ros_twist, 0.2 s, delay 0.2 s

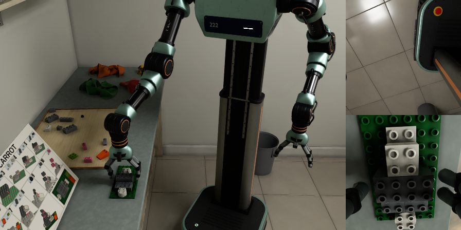R 547 -262 846, -1 2 -100, -43 90 2, 78, tips 0 -48 145, 12 47 146, -12 47 146. L 66 301 787, 0 0 -100, 0 -100 0, 126, tips 0 75 145, 12 -74 147, -12 -74 147. Base. Camera 1364 383 1681, -77 -40 -49, -45 89 -2

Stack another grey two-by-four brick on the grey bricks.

right_twist: {linear: {x: -0.048, y: -0.138, z: 0.113}, angular: {x: -0.03, y: 0.00, z: -0.83}}
right_gripper: {position: 0.079}
right_thumb: {thumb_x: 0.000, thumb_y: 0.000, thumb_z: 0.000}
right_index: {index_x: 0.000, index_y: 0.000, index_z: 0.000}
right_middle: {middle_x: 0.000, middle_y: 0.000, middle_z: 0.000}
left_twist: {linear: {x: 0.000, y: 0.000, z: 0.000}, angular: {x: 0.00, y: 0.00, z: 0.00}}
left_gripper: {position: 0.126}
left_thumb: {thumb_x: 0.000, thumb_y: 0.000, thumb_z: 0.000}
left_index: {index_x: 0.000, index_y: 0.000, index_z: 0.000}
left_middle: {middle_x: 0.000, middle_y: 0.000, middle_z: 0.000}
cmd_vel: {linear: {x: 0.000, y: 0.000}, angular: {z: 0.00}}
